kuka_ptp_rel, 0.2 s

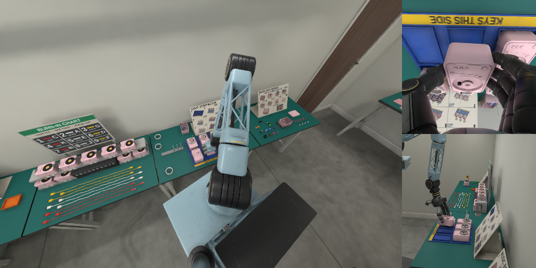R joints 45 62 8 133 -2 -31 -115, 456 -252 911, 30 -9 -95, 26 97 0, 76, tips 0 -51 176, 30 48 178, 0 48 178, -30 48 178. Torso joints 792. Camera 1 161 1935, 50 -34 -80, -57 -82 0

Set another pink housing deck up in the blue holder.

PTP_REL {A1 2.26, A2 3.86, A3 -0.01, A4 -1.56, A5 -3.97, A6 -3.82, A7 -0.80}
GRIP(61.0)
SET_torso({t1 0.9})
